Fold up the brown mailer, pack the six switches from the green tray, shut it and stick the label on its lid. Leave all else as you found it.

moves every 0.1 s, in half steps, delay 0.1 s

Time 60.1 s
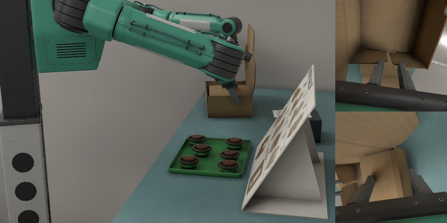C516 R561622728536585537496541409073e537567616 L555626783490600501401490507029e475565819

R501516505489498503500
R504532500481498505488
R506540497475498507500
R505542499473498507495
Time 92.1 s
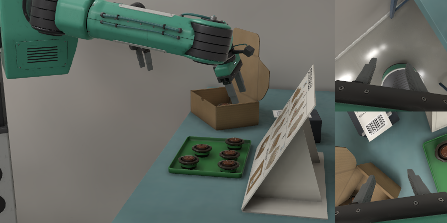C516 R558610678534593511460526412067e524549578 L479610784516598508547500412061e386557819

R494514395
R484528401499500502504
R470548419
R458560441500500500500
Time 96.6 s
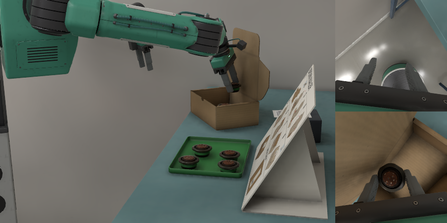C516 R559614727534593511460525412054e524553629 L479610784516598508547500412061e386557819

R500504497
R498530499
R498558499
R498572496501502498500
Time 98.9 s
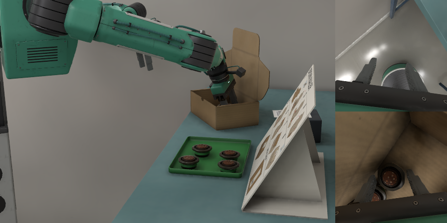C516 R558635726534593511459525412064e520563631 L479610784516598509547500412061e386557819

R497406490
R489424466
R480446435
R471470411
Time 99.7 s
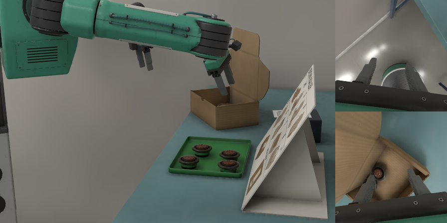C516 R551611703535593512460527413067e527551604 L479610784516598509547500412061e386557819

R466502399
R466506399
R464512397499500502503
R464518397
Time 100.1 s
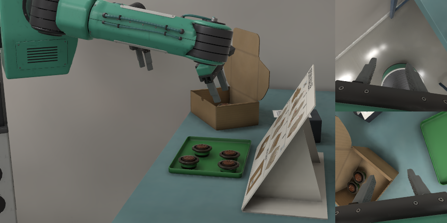C516 R544611684535593512460526412067e525550582 L479610784516598508547500412061e386557819

R464520400
R466522401
R466524401500500500503
R465524403
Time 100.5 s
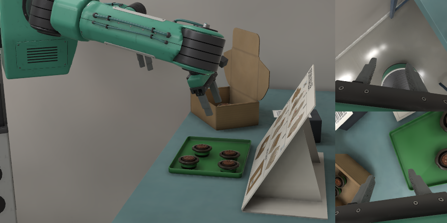C516 R536615660534593511460526412070e517551561 L479610784516598508547500412061e386557819

R465524403
R468522403
R468522408
R478514444500500503500
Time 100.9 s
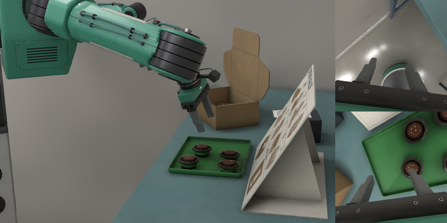C516 R529620641534593512460526412073e505550541 L479610784516598509547500412061e386557819

hold
hold
hold
R498498499
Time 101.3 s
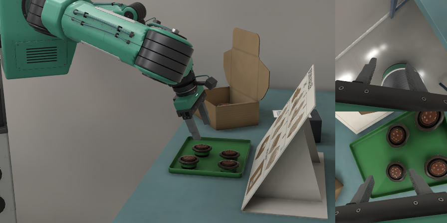C516 R526623631533594512459526412073e499549535 L479610784516598509547500412061e386557819

hold
R497512498
R497536500500500497500
R498552503
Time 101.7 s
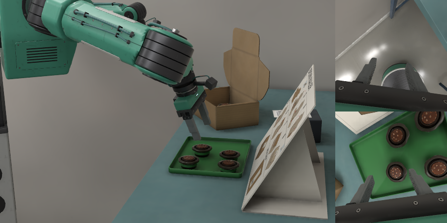C516 R526624631533594512459526412073e499549535 L479610784516598509547500412061e386557819

R498554503
R497546500
R496532499e507508511
R498518499e507502508
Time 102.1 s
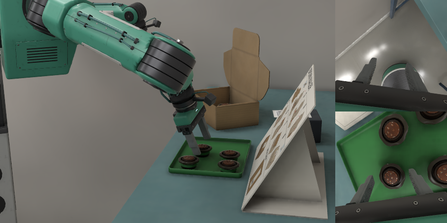C516 R526634632534593511460525412073e500554538 L479610784516598509547500412061e386557819

R498506499
hold
R497500500500500500471
hold
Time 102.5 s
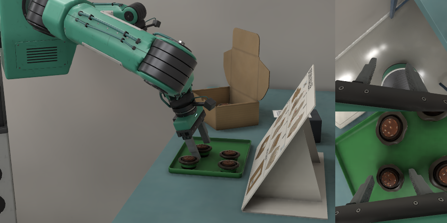C516 R526638632534593511460525412073e501555538 L479610784516598509547500412061e386557819

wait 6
R500500500
hold
hold
R500462500
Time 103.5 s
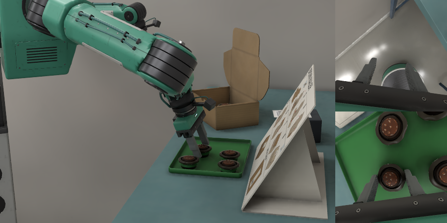C516 R526638632534593511460525412055e501555539 L479610784516598509547500412061e386557819

R500424503
R506414518
R517422539
R530442565
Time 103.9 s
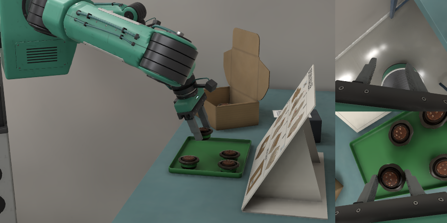C516 R527623635534593511460526412055e501550538 L479610784516598509547500412061e386557819

R540460585
R543470593e561500590
R542472592
R541476594
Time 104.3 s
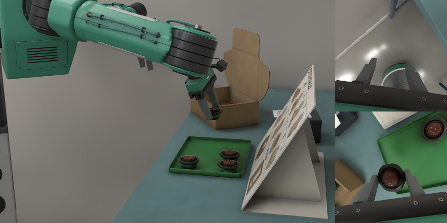C516 R536614654534593511459525412055e513550553 L479610784516598509547500412061e386557819

R541482594
R542488595
R545494595
R545500595
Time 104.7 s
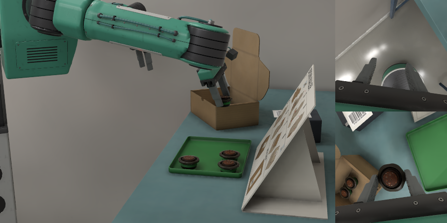C516 R545611672534593511459525412055e523550574 L479610784516598509547500412061e386557819

R543504593
R543506593
R545508595
R545508595
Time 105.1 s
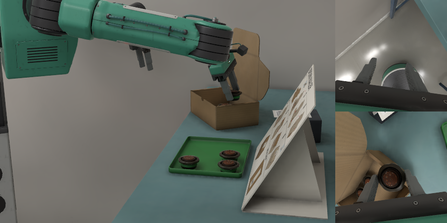C516 R555613694534594511459525412055e527552596 L479610784516598509547500412061e386557819

R541506586
R524502553
hold
hold
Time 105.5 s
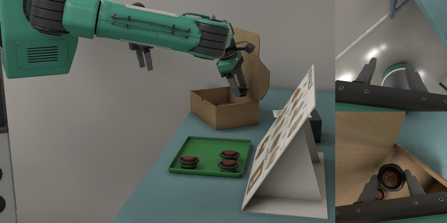C516 R563614712534594511459525412055e526553615 L479610784516598508547500412061e386557819

hold
hold
hold
R500532500
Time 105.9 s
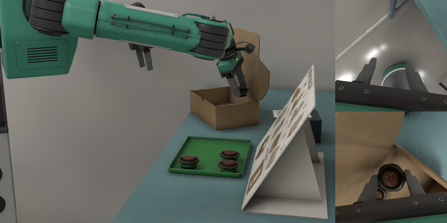C516 R563614712534593511460526412055e526553614 L479610784516598509547500412061e386557819

R501562496
R502574494500498500500
R501570496
R500560497
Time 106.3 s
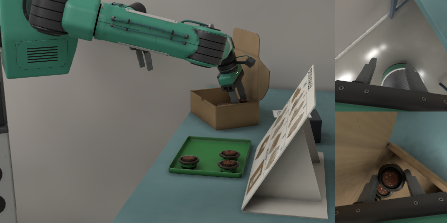C516 R564628711534594511460525412055e525558616 L479610784516598509547500412061e386557819

R498548496
R497532498
R500518497500500500510
R500506497500500500509
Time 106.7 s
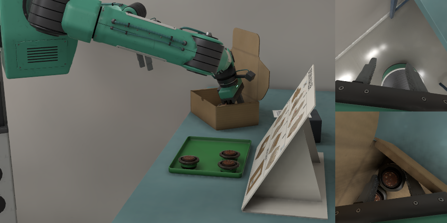C516 R564637711534593511460525412055e523564617 L479610784516598509547500412061e386557819

hold
hold
hold
hold
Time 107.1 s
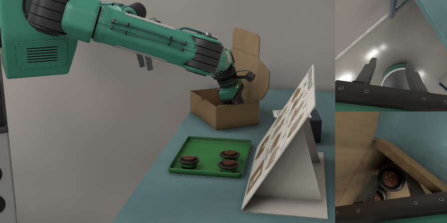C516 R564638711534593511460525412055e523564618 L479610784516598509547500412061e386557819

hold
hold
R500458497501500498500
R500414497
R498394496
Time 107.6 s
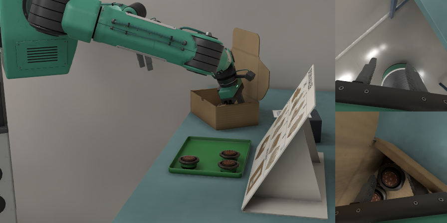C516 R564635711534593511460525412064e524562617 L479610784516598509547500412061e386557819

R494402488
R489424456499500504500
R484452421497500510503
R481476398496500512500
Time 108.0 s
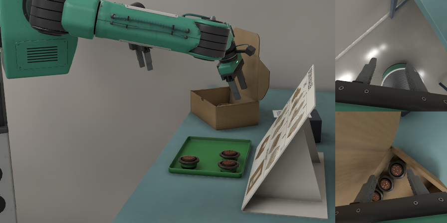C516 R563614708533594511460525412064e527552610 L479610784516598508547500412061e386557819

R478490390496500512500
R477496387496502512500
R477498387496502512500
R476502389496500512500
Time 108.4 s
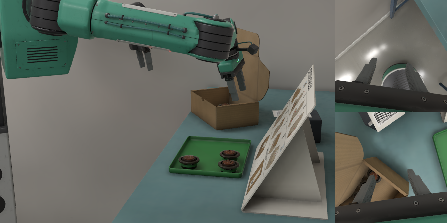C516 R559611685525596508458519411067e526549589 L479610784516598509547500412061e386557819

R476506389494500513503
R476512389496500515500
R477518387497500513500
R476524389496500512500
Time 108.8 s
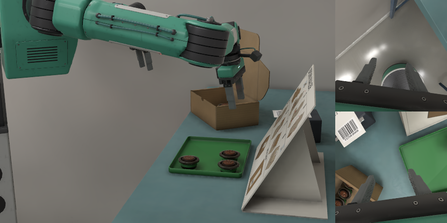C516 R553612661516598506457512411070e521548568 L479610784516598508547500412061e386557819

R476526392496500512500
R478528393496502512500
R478526396496502512504
R477528394496500512500
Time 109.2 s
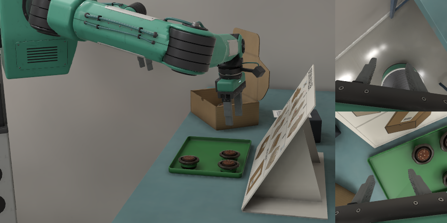C516 R549618637508600503455506411070e511548550 L479610784516598509547500412061e386557819

R477526400495500509500
R486514438498500506500
hold
R500498500499500502500
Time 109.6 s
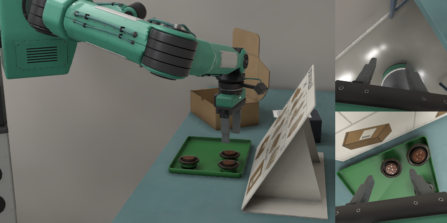C516 R544623617501600501455501411074e502547537 L479610784516598509547500412061e386557819

hold
hold
hold
hold
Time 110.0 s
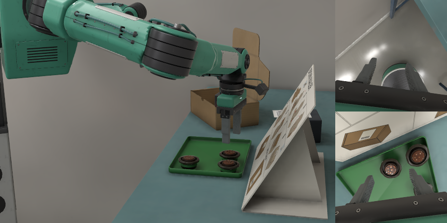C516 R545623618500600500455500411074e502547537 L479610784516598509547500412061e386557819

hold
R499524502
R496548505
R495554503e510516516
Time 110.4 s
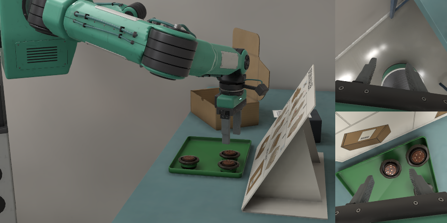C516 R545625618500600500455500411074e502548538 L479610784516598509547500412061e386557819

R496548502
R497538500
R497526500
R497514500
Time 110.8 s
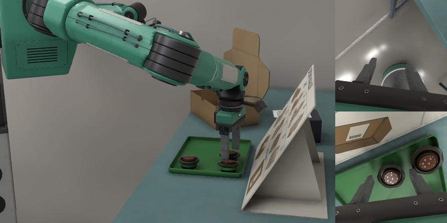C516 R544635618500600500455500411074e503551540 L479610784516598509547500412061e386557819

hold
hold
R498496499498500499470
hold
